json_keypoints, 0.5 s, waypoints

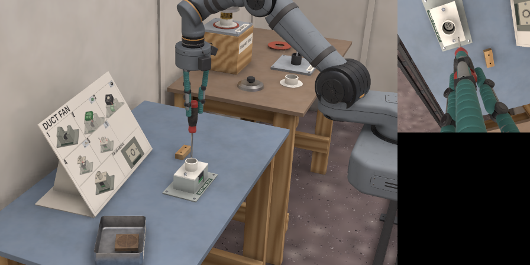R 657 -84 1055, 0 -1 -100, 89 45 0, 31. Base. Camera 2 1384 1792, 35 -82 -45, -91 -40 2
{"arm": {"points": [656.9, -82.7, 1174.5, 634.2, -95.2, 1054.6, 679.8, -72.1, 1054.4]}, "base": [0.0, 0.0, 0.000]}

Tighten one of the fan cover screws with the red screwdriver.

{"arm": {"points": [654.6, -83.2, 1184.5, 646.2, -88.9, 1064.5, 663.7, -79.3, 1064.5]}}
